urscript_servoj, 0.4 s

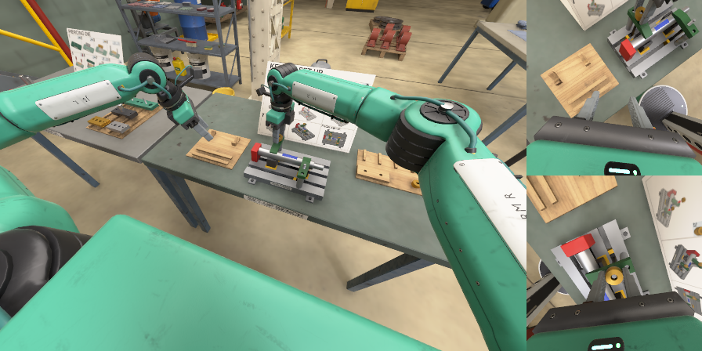R joints 94 -13 -100 49 -80 85 -16, 653 172 116, 0 0 -100, 98 -21 0, 31. L joints 102 83 -95 121 -82 70 -7, 509 375 191, 30 -30 -90, -71 -71 0, 55. Torso joints 633. Base. Camera 126 31 558, 59 23 -78, 36 -93 0
servoj([1.6447, -0.2195, -1.7401, 0.8636, -1.3947, 1.4798, -0.2859]) # right
rq_move(183) # right
servoj([1.7835, 1.4469, -1.6591, 2.1048, -1.4366, 1.2237, -0.1304]) # left
rq_move(128) # left
set_torso([0.633])
set_base([0.000, 0.000, 0.0000])

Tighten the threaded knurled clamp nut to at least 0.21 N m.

servoj([1.6591, -0.2164, -1.7678, 0.8758, -1.3710, 1.4558, 0.5958]) # right
rq_move(253) # right
